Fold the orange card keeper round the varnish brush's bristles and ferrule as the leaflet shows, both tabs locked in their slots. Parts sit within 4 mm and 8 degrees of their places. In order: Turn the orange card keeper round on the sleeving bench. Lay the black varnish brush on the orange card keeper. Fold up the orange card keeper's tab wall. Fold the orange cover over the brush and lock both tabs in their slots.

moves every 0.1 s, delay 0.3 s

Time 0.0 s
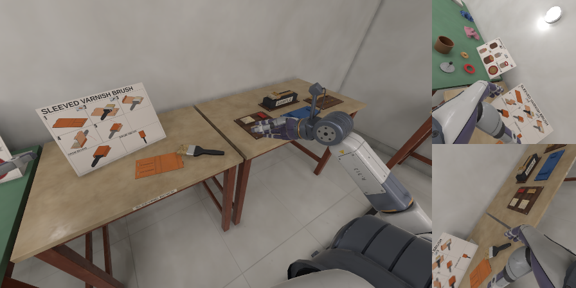C541 R532589368407531521533541585096t515488623i521606624m504606625r487607622l472604602e610608278 L390568306504515599597476499096t515512623i521394624m504394625r487393622l472396602e387621215

hold
B500500504
B500500515
B500500529
B500500543
B500500554
B500500563
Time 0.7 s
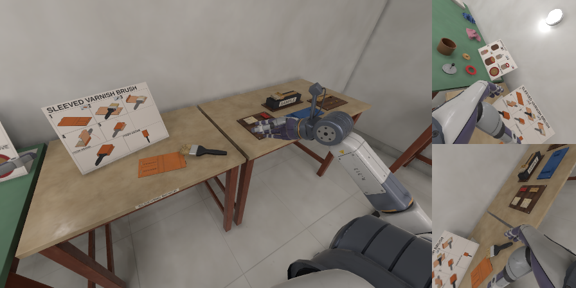C541 R532589368407531521533541585096t515488623i521606624m504606625r487607622l472604602e611608277 L390568306504515599597476499096t515512623i521394624m504394625r487393622l472396602e386621217

B500500570
B500500572
B500500572
B500500569
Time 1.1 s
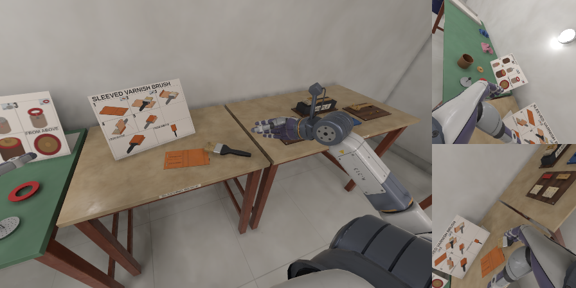C541 R532589368407531520533541585096t515488623i521606624m504606625r487607622l472604602e612608276 L390568306505515599597476499096t515512623i521394624m504394625r487393622l472396602e387621218

B500500562
B500500553
B500500542
B500500528
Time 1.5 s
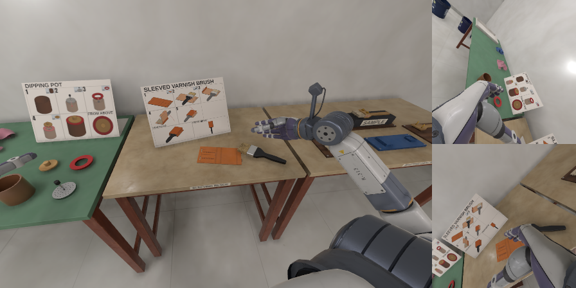C541 R532589368407531520533541585096t515488623i521606624m504606625r487607622l472604602e612607276 L390568306505515599597476499096t515512623i521394624m504394625r487393622l472396602e387621218

B500500514
hold
hold
hold
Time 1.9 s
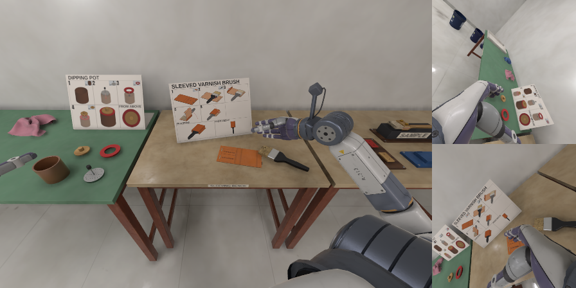C541 R532589368407531521533541585096t515488623i521606624m504606625r487607622l472604602e611607278 L390568306505514599597476499096t515512623i521394624m504394625r487393622l472396602e387621216

hold
hold
hold
Ri499500500m500490500r500497501
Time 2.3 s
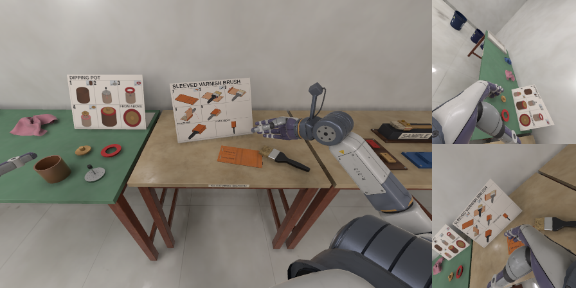C541 R532589368407531521533541585096t515488623i521606624m504606625r487607622l472604602e610608278 L390568306505515599597476499096t515512623i521394624m504394625r487393622l472396602e387621215

Ri497500500m500466493r500476499l501488505
Ri495500500m501445471r501442481l505457504
Ri495500500m502451457r502440455l507437480
Rm501473462r502463451l505450456
Rm501492480r501489468l503478458
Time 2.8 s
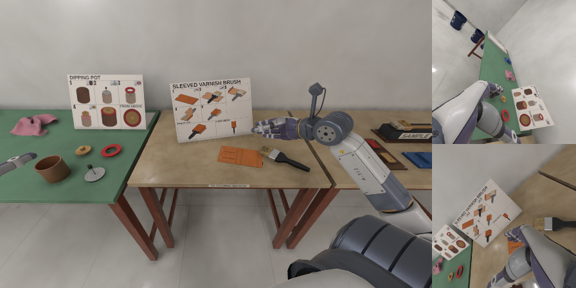C541 R532589368407531521533541585096t515488623i520606624m504592625r487599623l472602604e610608278 L390568306504515599597476499096t515512623i521394624m504394625r487393622l472396602e387621215

Rm501498493r501499489
Rm501500495l500502493
Rm500500496r501500498l500501496
Rr500501495
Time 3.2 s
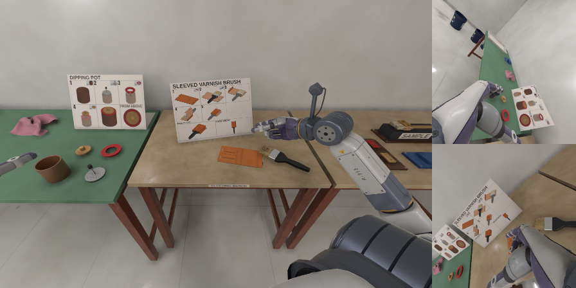C541 R532589368407531521533541585071t515488623i515605624m506544580r489540573l478537568e610608278 L390568306505514599597476499096t515512623i521394624m504394625r487393622l472396602e387621215

Re508490498
Re514480497
Re516475496
Re514475497
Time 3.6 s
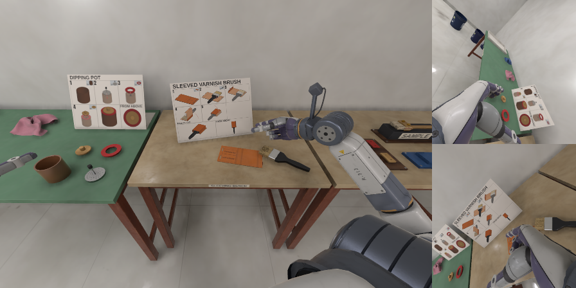C541 R532589368407531521533541585072t515488623i515605624m506543575r490540567l479539560e610608278 L390568306505515599597476499096t515512623i521394624m504394625r487393622l472396602e387621215

Rt500502501i500497501e513476497 Lt500498501i500502501m500502500r500502500l500502501
R497495502499500506500t500504501 L504501504499502502500t500496501i500505501m500505500r500505500l500503502
R494488504498500513500e501497502 L509502511499505504500t500496501m500505500r500505500
R492483505497500519500e497505503 L514503517498509506500t500495501i500505500m500505500r500505500
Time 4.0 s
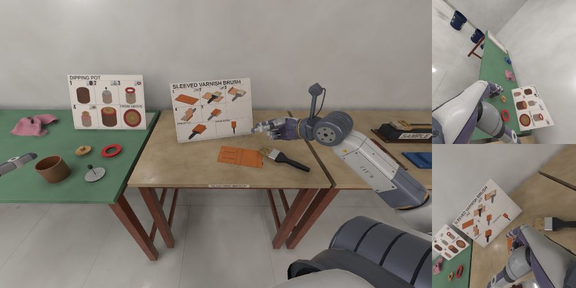C541 R532590368407531521533541585072t515488623i515605624m506543575r490540566l479539560e616599277 L390568306505514599597476499096t515512623i521394624m504394625r487393622l472396602e387621215

R491482506496500521500 L518504521497511507500t500493501i500503500m500501500l500503502
R490482505496500521500 L519505521497511507500t500499500i500501500m500501500r500501500l500501500
R490482505496500521500 L520505522498512507500t500494501i500504501m500502500r500501500l500502501
R491483506496500521500 L520505521497512507500t500501499i500500501e497494505
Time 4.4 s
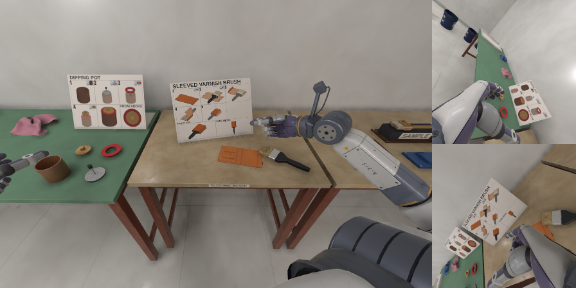C541 R529584369403514520524549584066t515491624i515603625m506543575r490540566l479539560e617596278 L394569311512517598598482491090t515506625i521401625m504400625r488399622l472399604e387620216

R492482506496500521500 L520505521497512508500i500499500l501502501e495493506
R494483506496500521500 L519505520497511508500l500501500e496494507
R495484506496500521500t500499500 L520507519498512508500e497495507
R497484507495499521500 L520506518498512508500e497495507
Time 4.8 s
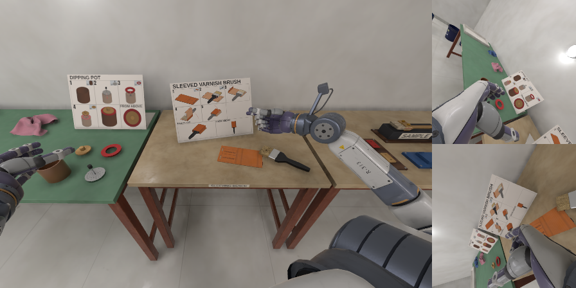C541 R525576372403486520508559581066t515492624i515603625m506543575r490540566l479539560e615600280 L403571320525523594597491476085t515502625i521403626m504401625r488401622l472401605e386619219

R498484507495499520500 L520508518497512508500l500499500e497494507
R499484508494500520500 L520507517497511507500e498493508
R500485507494500520500 L520508516497511507500e498494508
R502485507494499520500 L520508515497512508500
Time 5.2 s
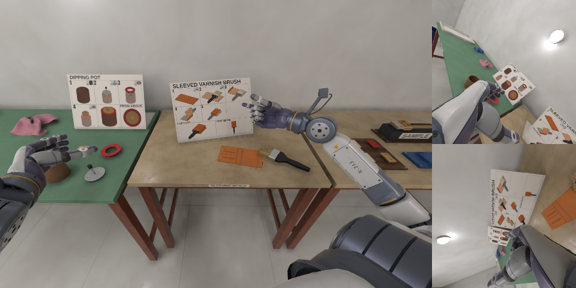C541 R524568374411460521490563577067t515491624i515603625m506543575r490540566l479539560e611605282 L412574327537530588592501461088t515504624i521401626m504402625r488401622l472402605e385617222

R503485508494499520500 L519509515497512508500
R504486509494500520500 L519509515498512508500
R504487509494500521500 L519510514498512507500
R505489509494500520500 L519510512497511507500
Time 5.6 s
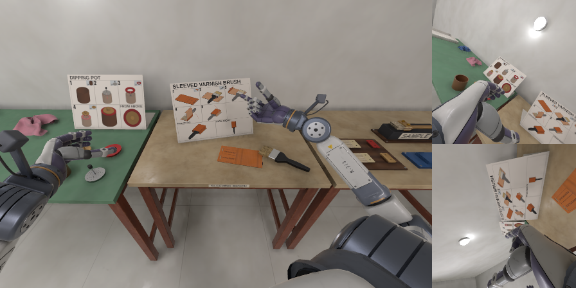C541 R525561377424439524472564571067t515491624i515603625m506543575r490540566l479539560e607610284 L420578333547538580584509446088t515504624i521401626m504402625r488401622l472401605e384614226

R506490510494499520500 L518511512497511508500
R507491511493499520500 L519512511497512508500
R508491511493499520500 L518512511497512508500e495489509
R509492511493499520500 L517512510497511508500e495488509
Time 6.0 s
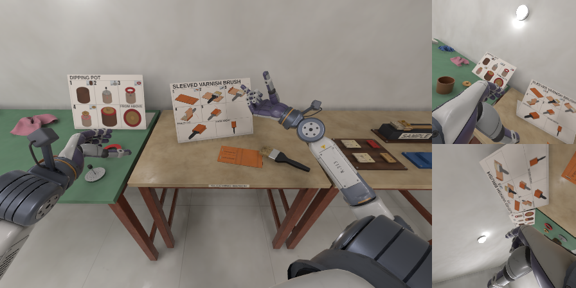C541 R527555381444423530454559566067t515491624i515603625m506543575r490540566l479539560e601615286 L428582339555546570573515433088t515504624i521401626m504402625r488401622l472401605e383612229

R510494511493499520500 L517511509497511508500
R509495511493499520500 L517512508498512507500
R509496512493499520500 L516513508497512507500
R510498512492499519500 L515513508497511507500
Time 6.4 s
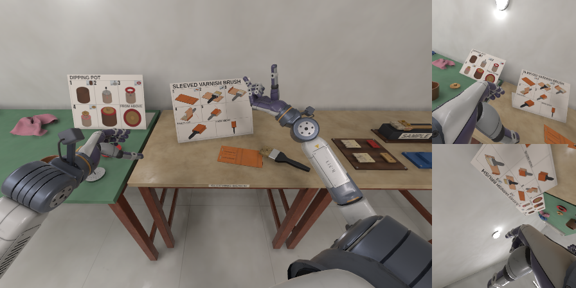C541 R531551386467413537437550560067t515491624i515603625m506543575r490540566l479539560e595620288 L436587342559555559559519422088t515504624i521401626m504402625r488401622l472401605e382608233

R510499513492499520500 L515512507497511508500
R510500512493500519500 L514514506497512508500
R510502513492500520500 L513514506498512508500
R510504513492500520500 L512514505498511508500
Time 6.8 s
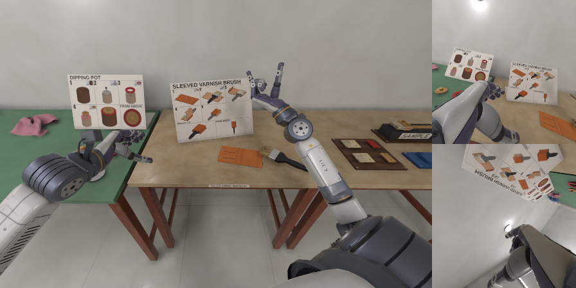C541 R536550391490412546424537554067t515491624i515603625m506543575r490540566l479539560e591622290 L442593345562563547544521413088t515504624i521401626m504402625r488401622l472401605e382604237

R510505513492499520500 L513514505497511508500
R510507513492499519500 L512514504497512508500
R510507513492499519500 L511514504497512507500
R509509513492499519500 L509514504497511507500
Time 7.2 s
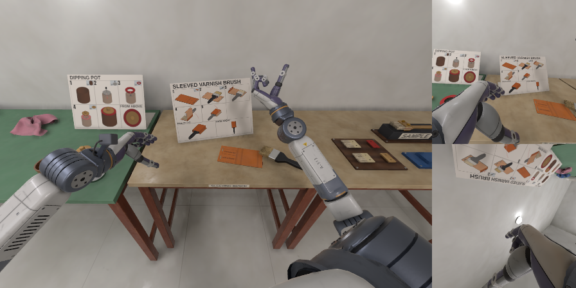C541 R541551397514418555416520551067t515491624i515603625m506543575r490540566l479539560e591621293 L448599347561572534527522406088t515504624i521401626m504402625r488401622l472401605e381600242

R508509513492500520500 L509514503497511508500
R508511513492500520500 L508515503498512508500
R507513512492500520500 L508515502498512508500
R506515512492500519500 L507515502497511508500
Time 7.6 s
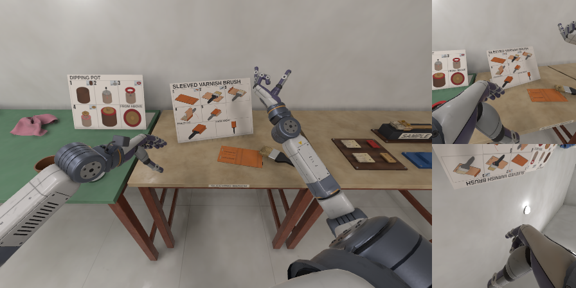C541 R546554402534431564413502549067t515491624i515603625m506543575r490540566l479539560e587622295 L452605348558579521509520402088t515504624i521401626m504402625r488401622l472401605e382596246

R506515512492501519500 L506514502497511508500
R505517512491501519500 L505514502497511508500
R504518511491501519500 L504514502497512507500
R503519511491501519500 L503515501497512508500
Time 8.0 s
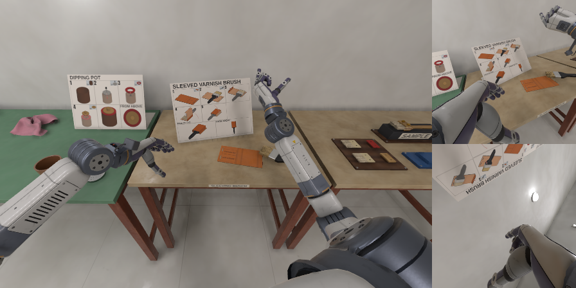C541 R549560408550450570415484550067t515491624i515603625m506543575r490540566l479539560e582625297 L455611348551586509491516402088t515504624i521401626m504402625r488401622l472401605e384594251

R502519510492501520500 L503513501498511508500
R501520509492501520500 L502512501498511508500
R501521508491501519500 L502512501497511507500e508491513
R499523508490502518500 L502511501497510506500
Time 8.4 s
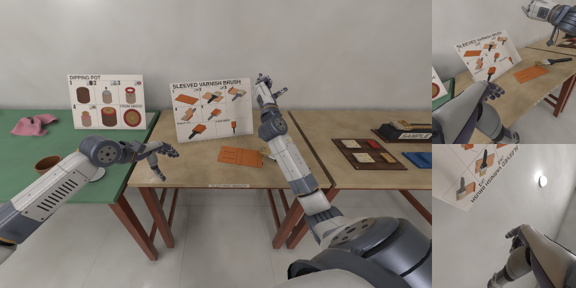C541 R551569412562474574422468554067t515491624i515603625m506543575r490540566l479539560e575627299 L456617349542591498473511404088t515504624i521401626m504402625r488401622l472401605e387591256

R498524507490503518500 L502511501498507505500
R496525506490504519500 L501509500
R495525505490504519500 L499504500500501501500
R494525503490504518500
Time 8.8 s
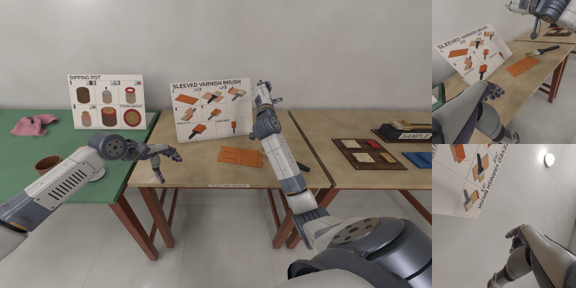C541 R552579416567500574433456560067t515491624i515603625m506543575r490540566l479539560e567629301 L456622349533594490459504409088t515504624i521401626m504402625r488401622l472401605e390589260

R493525502490503518500e479502503 L500500500
R492526501490504518500
R491526500490504518500
R489526498489505517500
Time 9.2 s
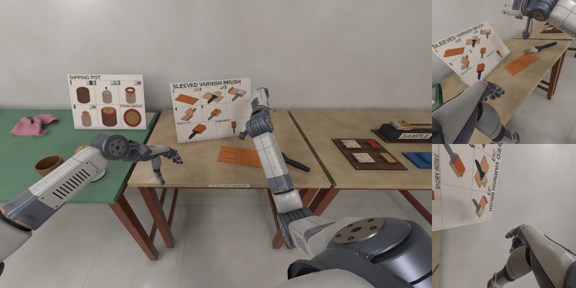C541 R550590417567528569449449570067t515491624i515603625m506543575r490540566l479539560e556631302 L456624349531595489457503410088t515504624i521401626m504402625r488401622l472401605e392589261

R489526497488507516500
R487527495487507516500
R486527494487507515500e477497503
R485526492488507515500e490496505
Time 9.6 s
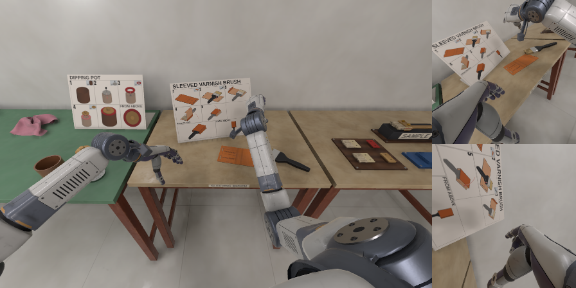C541 R546601417561553559466450580067t515491624i515603625m506543575r490540566l479539560e546632303 L456624349531595489457503410088t515504624i521401626m504402625r488401622l472401605e391589261

R485526490488508515500e501496506
R485526488488508514500e500496506
R484527487487509513500e498496506
R483527485486509512500e494496505
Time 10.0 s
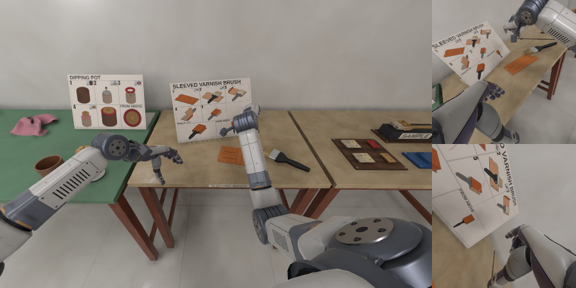C541 R540613413552574542485459590067t515491624i515603625m506543575r490540566l479539560e538631304 L456624349531594489457503410088t515504624i521401626m504402625r488401622l472401605e392589261

R483527483486510511500e496496505
R482527482486510510500e495497504
R483526482486510509500e498497504
R485523483487509508500e496497503
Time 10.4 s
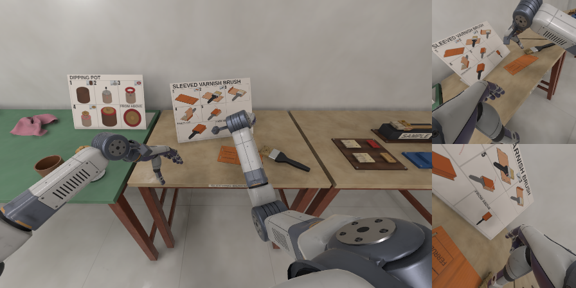C541 R533624407542588522503475597067t515491624i515603625m506543575r490540566l479539560e537630306 L456624349531594489457503410088t515504624i521401626m504402625r488401622l472401605e391589261

R488519486490507507500
R492512491493504505500
R496506495
R499502499499501501500
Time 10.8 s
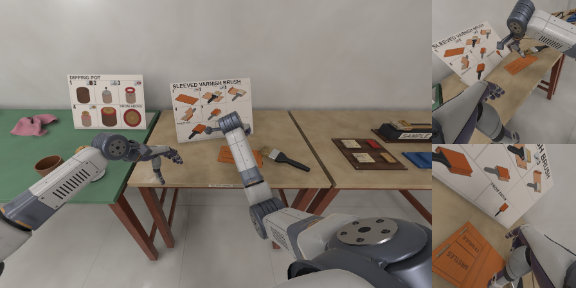C541 R526635399532595500517494598067t515491624i515603625m506543575r490540566l479539560e536629308 L456623349531595489457503410088t515504624i521401626m504402625r488401622l472401605e391589261

hold
hold
hold
R500510499e509502499
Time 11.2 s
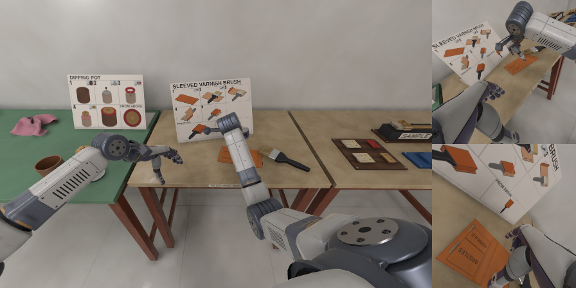C541 R524637397529596495520499598067t515491624i515603625m506543575r490540566l479539560e534629307 L456624349531594489457503410088t515504624i521401626m504402625r488401622l472401605e391589261

R501520498e516504497
R502524498e514505495
R501521499500500500500
R500517500
R500516499500499500500
